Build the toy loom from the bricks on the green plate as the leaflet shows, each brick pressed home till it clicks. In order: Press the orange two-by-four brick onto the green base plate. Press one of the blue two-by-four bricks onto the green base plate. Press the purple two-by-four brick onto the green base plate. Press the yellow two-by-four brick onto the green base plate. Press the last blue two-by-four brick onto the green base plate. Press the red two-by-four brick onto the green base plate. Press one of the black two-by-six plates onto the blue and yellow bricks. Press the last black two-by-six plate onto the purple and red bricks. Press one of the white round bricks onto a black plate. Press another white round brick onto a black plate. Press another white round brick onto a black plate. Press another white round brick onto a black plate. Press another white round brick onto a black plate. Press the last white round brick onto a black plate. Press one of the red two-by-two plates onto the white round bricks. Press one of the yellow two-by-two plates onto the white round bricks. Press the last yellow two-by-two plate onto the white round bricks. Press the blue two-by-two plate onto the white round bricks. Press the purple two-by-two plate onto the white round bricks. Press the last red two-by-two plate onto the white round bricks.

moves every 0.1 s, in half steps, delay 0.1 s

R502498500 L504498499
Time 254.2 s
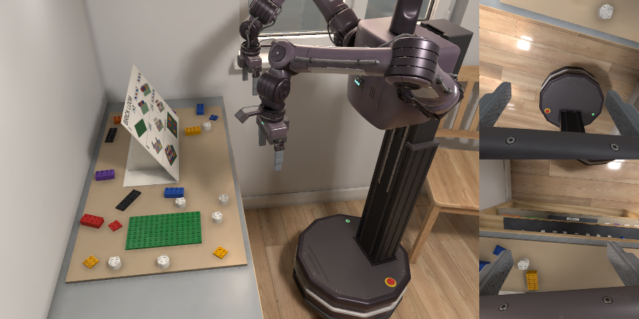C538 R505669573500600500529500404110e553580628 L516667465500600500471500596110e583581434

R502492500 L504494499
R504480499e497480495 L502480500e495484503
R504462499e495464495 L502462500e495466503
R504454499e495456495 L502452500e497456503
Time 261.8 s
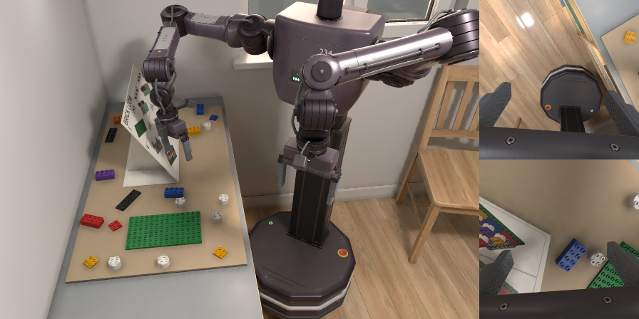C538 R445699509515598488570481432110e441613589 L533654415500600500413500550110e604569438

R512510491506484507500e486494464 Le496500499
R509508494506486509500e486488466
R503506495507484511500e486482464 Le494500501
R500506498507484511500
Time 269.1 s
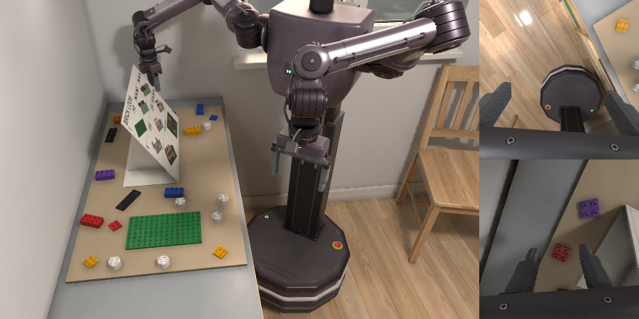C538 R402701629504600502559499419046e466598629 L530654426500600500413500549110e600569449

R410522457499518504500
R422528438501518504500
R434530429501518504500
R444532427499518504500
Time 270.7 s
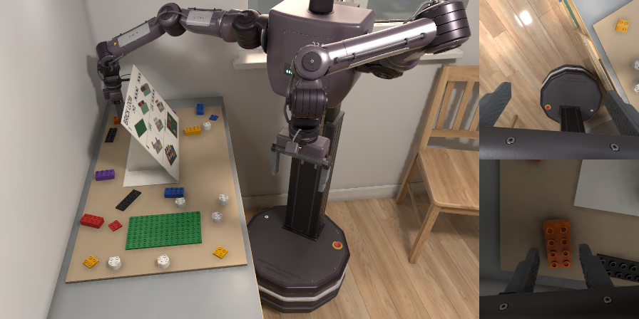C538 R369721605500600500536500407046e437617599 L530654426500600500413500549110e601569449

R504516501500500500460
R504504501500500500460
hold
hold
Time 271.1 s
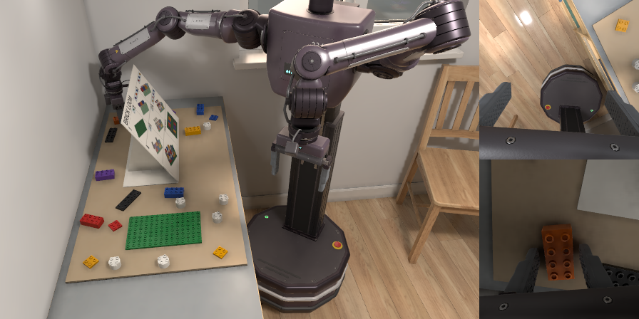C538 R369725605500600500536500407046e436618598 L530654426500600500413500549110e601569449

R502498500498500500466
hold
hold
hold
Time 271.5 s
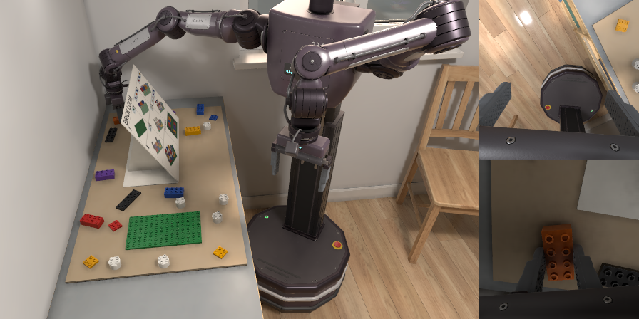C538 R369725605500600500536500407030e436618598 L530654426500600500413500549110e601569449

R504484501
R503470497500498500500
R505466478500488500500
R508472455500474500500
R507480443500466500500
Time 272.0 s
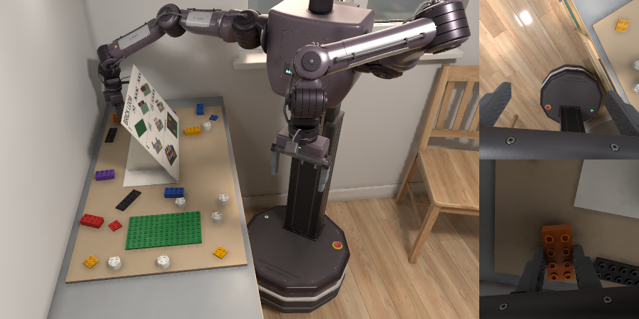C538 R369720603500600500540500408030e437616600 L530654426500600500413500549110e601569449

R507486435500464500500
R507488433500464500500
R507490433500462500500
R509492432500462500500
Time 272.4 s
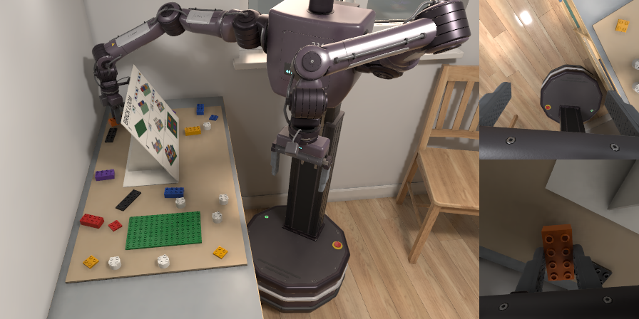C538 R369717589500600500563500422030e437615599 L530654426500600500413500549110e600569449

R510492430500464500500
R510492428500464500500
R511492425500462500500
R511490424500462500500
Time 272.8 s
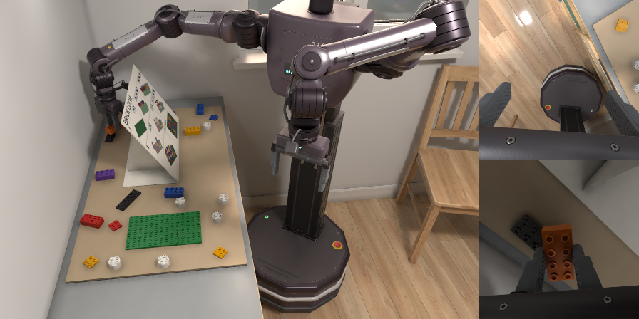C538 R370716574500600500582500443030e435616595 L530654426500600500413500549110e601569449

R513490423500464500500
R514490419500464502500e487500460
R515490416500462502500
R516486412500462500500
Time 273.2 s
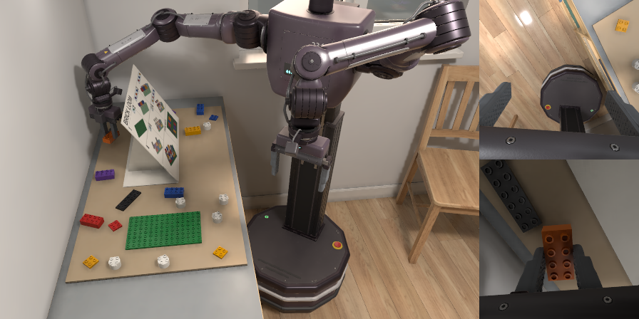C538 R372714556500600500595500469030e433617589 L530654426500600500413500549110e601568449

R518488412500464500500
R519488407500464500500
R525488406500464500500
R529486405498462500500
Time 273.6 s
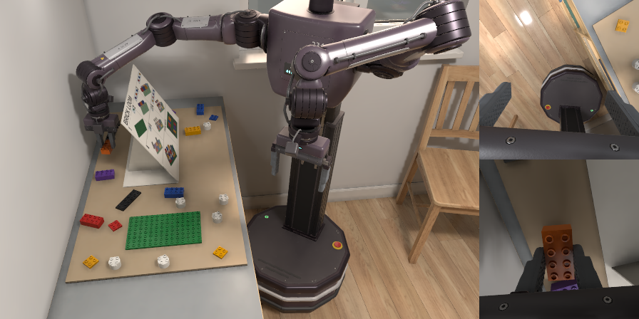C538 R375712536500600500600500497030e431617578 L530654426500600500413500549110e601568449

R532486406498462500500
R534490410500464500500
R537492411500464500500e502498430
R540494415500462500500e507494433
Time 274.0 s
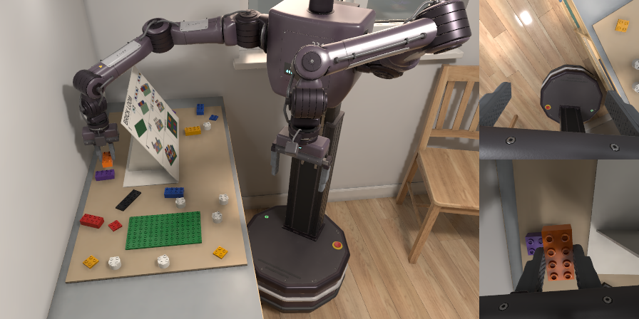C538 R381710515500600500597500526030e430618566 L530654426500600500413500549110e601568449

R545494418500462500500
R547496421500464500500
R548498425498464500500
R551500429498464500500
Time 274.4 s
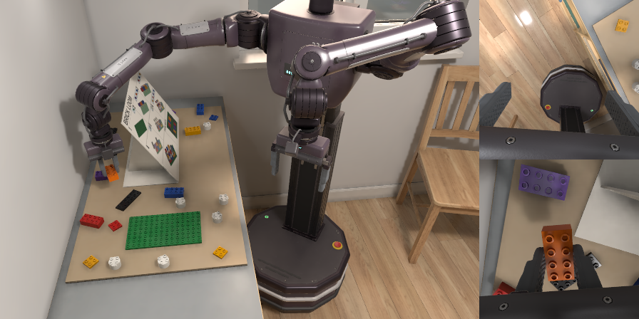C538 R389710496500600500585500552030e431617553 L530654426500600500413500549110e601568450

R554502430500462500500
R556502432500462502500
R556502433500464502500
R557504437500464500500
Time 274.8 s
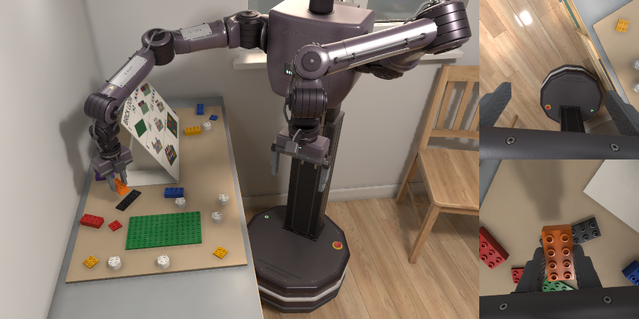C538 R400710480500600500567500574030e433617542 L530654426500600500413500549110e601568450

R560506441500464500500
R563506444500462500500
R562506447498462500500
R562506449498464500500e532498445
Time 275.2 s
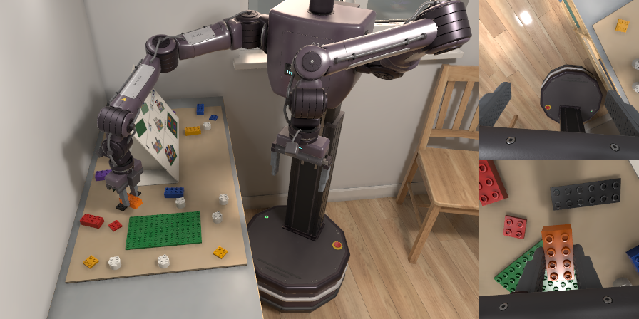C538 R412712466500600500543500590030e438618531 L530654426500600500413500549110e601568450

R564508450500464500500e538500442
R566510450500462500500
R565514454500462500500
R561514455500466500500
